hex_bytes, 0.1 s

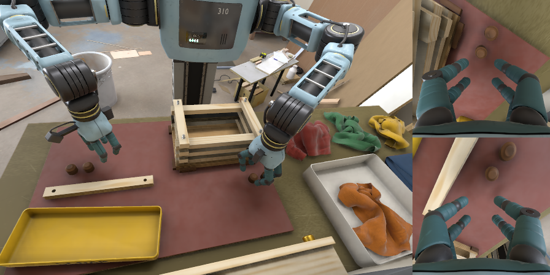R -232 466 327, 0 100 -1, -76 1 65, 40, tips 18 -28 131, 19 28 131, -19 27 131, -19 -27 131. L 196 466 285, 0 100 -1, 63 -1 -77, 40, tips 19 28 131, 19 -28 131, -19 -27 131, -19 27 131. Base. Camera 551, 9 76 65, 99 -12 0

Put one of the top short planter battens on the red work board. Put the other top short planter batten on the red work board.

6FF72D71A7FC7EB6B0A4C8008008008008008008008008008008008008227D871E8007FA88EA49800800800800800800800800800800800800800800800
